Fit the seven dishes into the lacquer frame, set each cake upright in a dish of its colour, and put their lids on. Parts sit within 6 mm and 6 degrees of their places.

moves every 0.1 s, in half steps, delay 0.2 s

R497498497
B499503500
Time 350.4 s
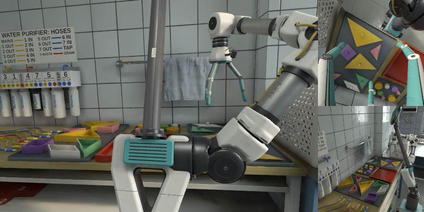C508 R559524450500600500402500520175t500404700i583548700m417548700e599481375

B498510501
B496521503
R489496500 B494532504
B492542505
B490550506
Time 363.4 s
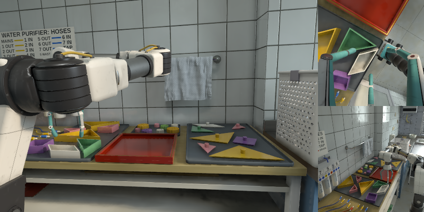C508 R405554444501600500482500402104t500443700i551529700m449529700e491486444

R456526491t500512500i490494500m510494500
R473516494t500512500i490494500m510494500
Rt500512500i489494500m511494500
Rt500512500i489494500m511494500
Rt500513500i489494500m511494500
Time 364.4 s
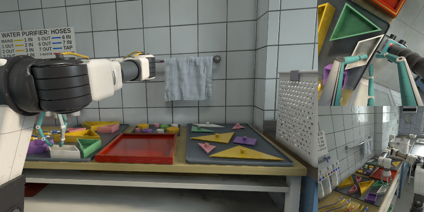C508 R394561442500600500482500402026t500481700i517510700m483510700e482489449

R497502497t500501500i498499500m502499500
R494508497t500498500
R491518497i503502501m497502501
R489532497
R489540497
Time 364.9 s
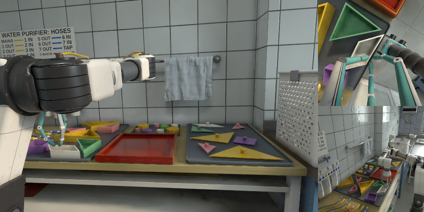C508 R394562442500600500482500402018t500485699i513508700m487508700e482489449

R493546499
R496540499
R497530500
R497520497
hold
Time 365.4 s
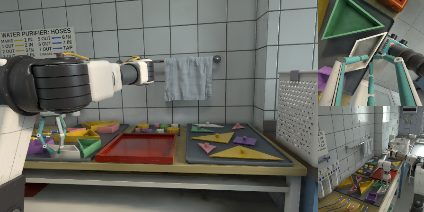C508 R393570442500600500482500402019t500484699i514508699m486508699e480494450

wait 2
R499498499
hold
Rt500502500i498499500m502499500
Rt500505500i496498500m504497500
Ri496498500
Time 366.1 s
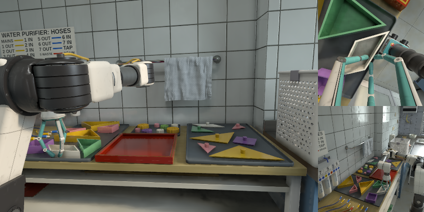C508 R393572442500600500482500402018t500485699i513508699m487508699e480495450

Rt500505500i496497500m504498500
Rt500505500i496497500m504498500
Rt500500501i496497500m504498500
Rt500499500i500500499m505497500
Ri500500499m505497499
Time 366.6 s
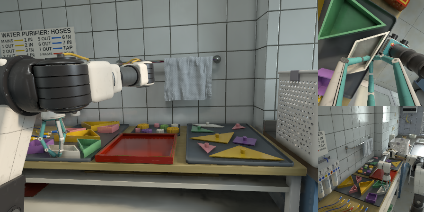C508 R393572442500600500482500402006t500490700i508505700m492505700e480495450

Rt500504499i497498499m502498499
Rt500515495i484491494m514491493
Rt500525490i472484486m527484485
Rt500531485i465479479m536478477
R497496497m535478478
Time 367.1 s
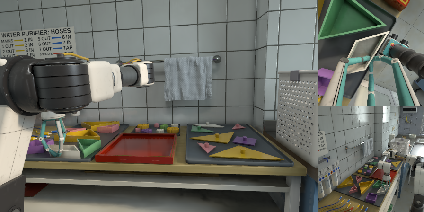C508 R393572442500600500482500402000t500492699i504504699m496504699e481495450

R497488497
R499476499t500528487m534478479
R499454499
R501436501
R524430512
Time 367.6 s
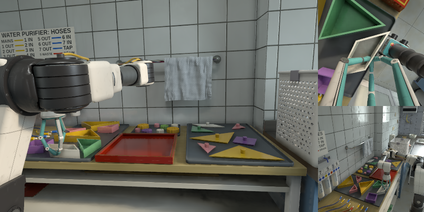C508 R393569442500600500482500402000t500493698i503504698m496504699e481493450

R552436530500498500500
R583456546
R605476556
R615490562e610506437
R619496564e607508431
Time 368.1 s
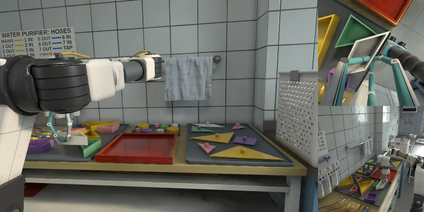C508 R405558449500600500483500401000t500493698i503504698m496504699e493489444

R619498567501498499500e597508430
R619498567
R619498567
R617496565
R619496564
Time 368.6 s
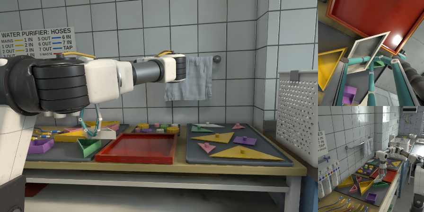C508 R431558462500600500484500401000t500493698i503504698m496504699e513491429

R617496565501498499500
R619498567
R616498564
R607502558
R593508550
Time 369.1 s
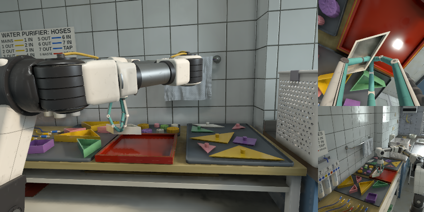C508 R457558476500600500485499401000t500493698i503504698m496504699e523494418

R567516537e514506483
R543522524e510506487
R520518511
hold
hold
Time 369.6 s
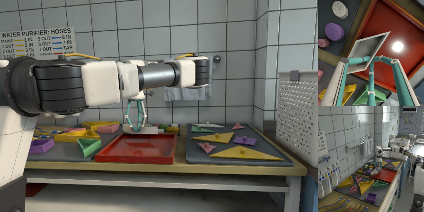C508 R471562484500600500485500401000t500493698i503504698m496504699e526495414

hold
hold
hold
R497502497
R496510499500498500500
R496522499
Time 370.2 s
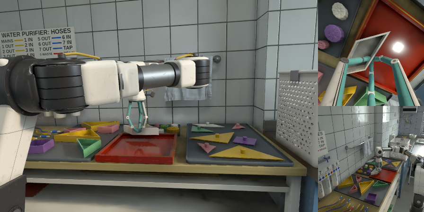C508 R471563484500600500485500401000t500493698i503504698m496504699e526495414

R496528499
R497528497
R497522497
R497512497
hold
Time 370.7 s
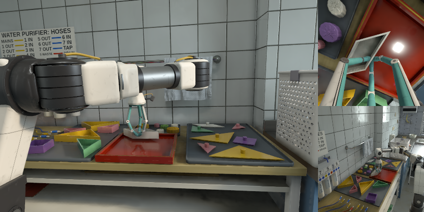C508 R471569484500600500486500401000t500493698i503504698m496504699e526498414

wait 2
Rt500522490i474484485m526483485
Rt500508497i491494496m509494496
Rt500499500i501500500m499500500
Rt500499500i501501500m499501500
Rt500499500i501501500m499501500
Rt500499500i501501500m499501500
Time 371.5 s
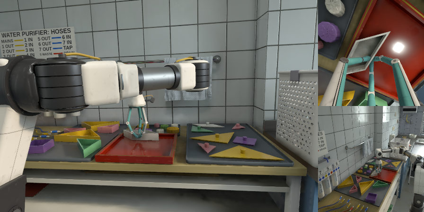C508 R471569484500600500486500401004t500490699i505505699m494505699e526498414

Rt500495500i505502500m494502500
Rt500494500i507502500m493502500
Rt500496500
Ri503501501
Ri502500501
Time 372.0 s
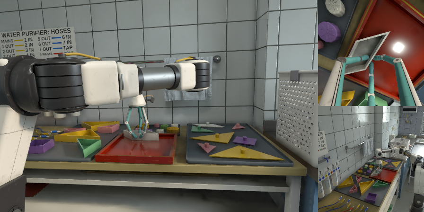C508 R471569484500600500486500401017t500484699i512508699m487508699e526498414

R497490497
R497478497
R499456499
R493438502
R471436519501506501500
R441444538504514504500
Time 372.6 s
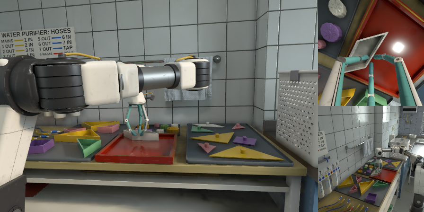C508 R471564484500600500486500401019t500484699i514508700m487508700e526496414

R414464559506520506500
R400480570507524507500e441488568
R393492575509526508500
R391496576509526508500
R391498576509526508500
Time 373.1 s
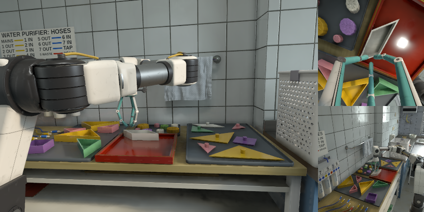C508 R455557496496600504472503404019t500484699i514508700m487508700e515493427

R390498577510526510500
R390498577509526511500
R391498576509526511500
R391498576509526511500
R390498575509526511500
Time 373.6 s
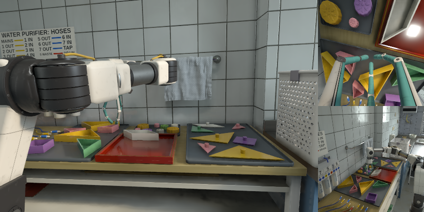C508 R432557514491599510454505411019t500484699i514508700m487508700e498493441

R389498576509526511500
R390498575506526511500
R391498576506526511500
R391498576507526513500
R391498576507526513500
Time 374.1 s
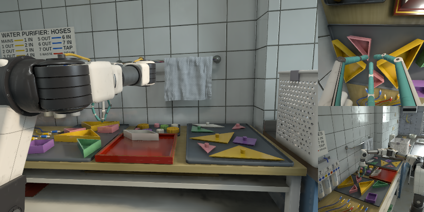C508 R409557531486598517438504422019t500484699i514508700m487508700e477494452

R393500575507526513500
R403508567506524511500
R415516557506520511500
R440524540504514507500
R462526525504510504500
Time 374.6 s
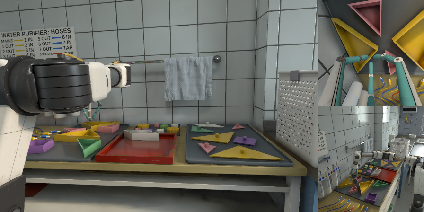C508 R388558548481596523425501434019t500484699i514508700m487508700e451496457

R482520510
hold
R499504499501500501500
hold
hold
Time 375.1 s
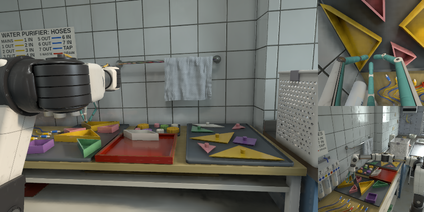C508 R383562552480595525422500437019t500484699i514508700m487508700e445498457

hold
R497506497
R497516497
R497532497
R496542496
R497542494
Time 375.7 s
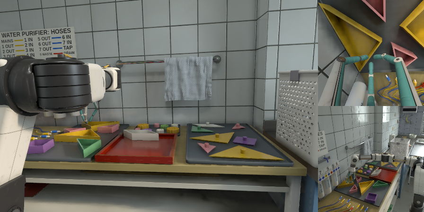C508 R383564552480595525422500437019t500484699i514508700m487508700e445500457

R498534496
R498520496
hold
R497500497
hold
